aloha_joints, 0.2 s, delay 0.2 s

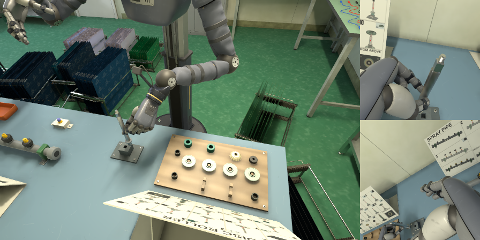R joints 46 41 -21 122 -110 78 -86, 510 -100 436, -1 90 -44, 93 -15 -33, 96, tips 15 -12 123, 21 106 124, 4 106 125, -13 107 122, -28 104 102. L joints -2 28 -14 114 11 -47 79, 540 193 134, 43 -60 -68, -83 -56 -2, 2, tips 15 -34 124, 16 -58 125, 6 -45 63, -10 -43 56, -22 -42 51. Torso joints 852. Base. Camera 840 617 676, -57 -38 -73, -51 86 -4
[-0.027, 0.485, -0.250, 1.995, 0.190, -0.826, 1.372, 0.03, 0.015, -0.034, 0.124, 0.016, -0.058, 0.125, 0.006, -0.045, 0.063, -0.010, -0.043, 0.056, -0.022, -0.042, 0.051, 0.799, 0.723, -0.373, 2.132, -1.916, 1.358, -1.494, 1.00, 0.015, -0.012, 0.123, 0.021, 0.106, 0.124, 0.004, 0.106, 0.125, -0.013, 0.107, 0.122, -0.028, 0.104, 0.102, 0.852, 0.000, 0.000, 0.000]

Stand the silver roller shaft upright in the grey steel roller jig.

[-0.039, 0.468, -0.257, 1.987, 0.172, -0.791, 1.397, 0.00, 0.017, -0.053, 0.117, 0.019, -0.041, 0.118, 0.006, -0.045, 0.062, -0.010, -0.043, 0.056, -0.021, -0.042, 0.051, 0.796, 0.724, -0.371, 2.132, -1.915, 1.356, -1.495, 1.00, 0.015, -0.012, 0.123, 0.021, 0.106, 0.124, 0.004, 0.106, 0.125, -0.013, 0.107, 0.122, -0.028, 0.104, 0.102, 0.852, 0.000, 0.000, 0.000]
